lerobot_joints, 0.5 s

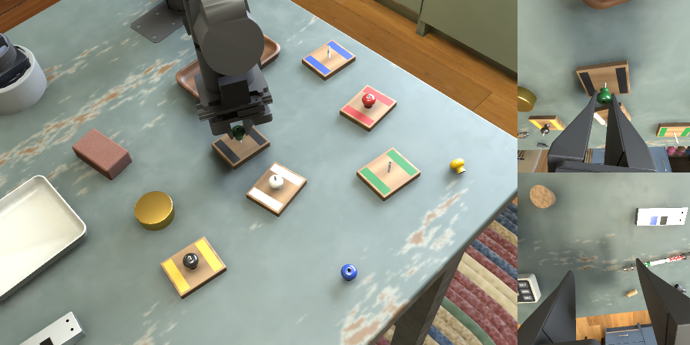R joints 0 30 69 86 88 0, 398 -293 116, -8 3 -100, 0 100 3, 75. L joints 29 6 117 39 89 -2, 336 145 38, 26 -16 -95, 52 85 0, 17. Camera 708 -130 586, -45 36 -82, 72 69 -9
{"right_j1.pos": 0.2, "right_j2.pos": 29.9, "right_j3.pos": 68.9, "right_j4.pos": 86.0, "right_j5.pos": 88.0, "right_j6.pos": 0.0, "right_grip.pos": 100, "left_j1.pos": 29.2, "left_j2.pos": 5.8, "left_j3.pos": 117.4, "left_j4.pos": 39.2, "left_j5.pos": 89.3, "left_j6.pos": -2.2, "left_grip.pos": 22}

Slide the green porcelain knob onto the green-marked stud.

{"right_j1.pos": 0.2, "right_j2.pos": 29.9, "right_j3.pos": 68.9, "right_j4.pos": 86.0, "right_j5.pos": 88.0, "right_j6.pos": 0.0, "right_grip.pos": 100, "left_j1.pos": 25.7, "left_j2.pos": 6.2, "left_j3.pos": 108.7, "left_j4.pos": 45.7, "left_j5.pos": 89.1, "left_j6.pos": -3.1, "left_grip.pos": 9}
